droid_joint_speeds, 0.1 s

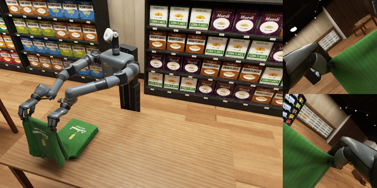R joints 79 28 -62 49 33 -32 50, 885 -73 390, 53 10 -84, 83 15 54, 2, tips 9 34 123, 24 50 125, 6 54 128, -13 47 121. L joints 99 43 -91 56 -133 44 -109, 844 137 391, 54 9 -84, -83 -15 -54, 2, tips 19 -32 124, 24 -51 125, 6 -51 126, -13 -48 121. Torso joints 716. Base. Camera 1215 1039 1253, -67 -44 -60, -55 83 0

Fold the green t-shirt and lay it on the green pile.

[-0.17, 0.09, 0.01, 0.25, -0.10, -0.16, 0.07, 1.00, 0.000, 0.000, 0.000, 0.000, 0.000, 0.000, 0.000, 0.000, 0.000, 0.000, 0.000, 0.000, -0.10, 0.02, -0.02, 0.13, 0.00, 0.03, 0.11, 1.00, 0.000, 0.000, 0.000, 0.000, 0.000, 0.000, 0.000, 0.000, 0.000, 0.000, 0.000, 0.000, 0.000, 0.000, 0.000, 0.00]
